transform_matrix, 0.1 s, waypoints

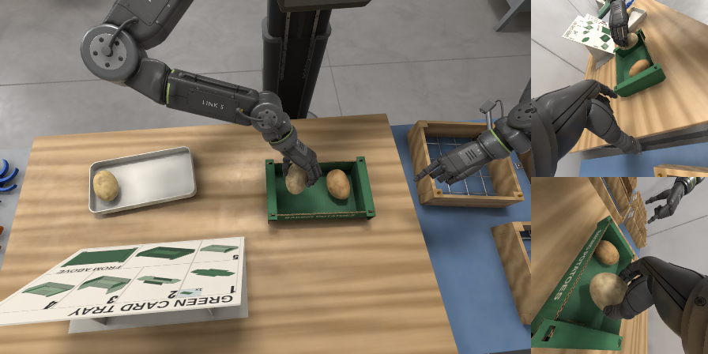R 432 -89 99, 35 -12 -93, 32 95 0, 49, tips 13 9 105, 17 71 105, 3 70 105, -10 66 102, -23 66 92. L 478 231 142, 0 0 -100, -27 96 0, 61, tips 12 11 103, 13 -89 104, 5 -37 62, -8 -34 55, -18 -33 50. Base. Camera 685 -216 745, -37 6 -93, 12 99 2
right matrix: -0.881 0.319 0.348 0.432 0.296 0.948 -0.120 -0.089 -0.369 -0.003 -0.930 0.099; gripper: 0.049; thumb: 0.013 0.009 0.105; index: 0.017 0.071 0.105; middle: 0.003 0.070 0.105; ring: -0.010 0.066 0.102; little: -0.023 0.066 0.092
left matrix: -0.963 -0.269 0.003 0.478 -0.269 0.963 0.002 0.231 -0.004 0.001 -1.000 0.142; gripper: 0.061; thumb: 0.012 0.011 0.103; index: 0.013 -0.089 0.104; middle: 0.005 -0.037 0.062; ring: -0.008 -0.034 0.055; little: -0.018 -0.033 0.050
base: 0.000 0.000 0.000

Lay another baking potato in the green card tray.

right matrix: -0.880 0.319 0.352 0.432 0.295 0.948 -0.121 -0.087 -0.373 -0.003 -0.928 0.043; gripper: 0.035; thumb: 0.014 0.026 0.103; index: 0.016 0.059 0.104; middle: 0.003 0.065 0.105; ring: -0.010 0.065 0.102
left matrix: -0.963 -0.269 0.003 0.479 -0.269 0.963 0.002 0.231 -0.003 0.001 -1.000 0.142; thumb: 0.013 0.010 0.103; index: 0.013 -0.089 0.103; ring: -0.009 -0.033 0.056; little: -0.018 -0.033 0.051
base: 0.000 0.000 0.001
